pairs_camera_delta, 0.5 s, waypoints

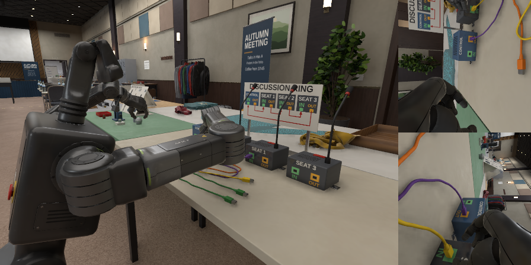R 72 31 1088, 51 56 65, -64 -25 72, 19, tips 15 23 124, 15 71 125, 7 44 74, -10 40 66, -21 39 59. L -304 -80 1166, -12 56 82, -98 4 -18, 19, tips 15 -23 124, 16 -71 125, 6 -43 74, -10 -40 66, -22 -39 60. Base. Camera 365, 0 -97 -24

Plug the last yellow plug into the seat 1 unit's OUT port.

R: position x=-28 y=-30 z=-47 rotation rx=-0.1 ry=+9.8 rz=+2.5 thumb thumb_x=+0 thumb_y=-1 thumb_z=+0 index index_x=+0 index_y=+0 index_z=+0 middle middle_x=+0 middle_y=+0 middle_z=+0 little little_x=-1 little_y=+0 little_z=+0 | L: position x=+0 y=+0 z=+0 grip=-1 thumb thumb_x=+0 thumb_y=+0 thumb_z=+0 index index_x=+0 index_y=+0 index_z=+0 middle middle_x=+0 middle_y=+0 middle_z=-1 ring ring_x=+0 ring_y=+0 ring_z=-1 little little_x=+1 little_y=-1 little_z=-1 | base forward=+0 left=+0 turn_left=+0.0
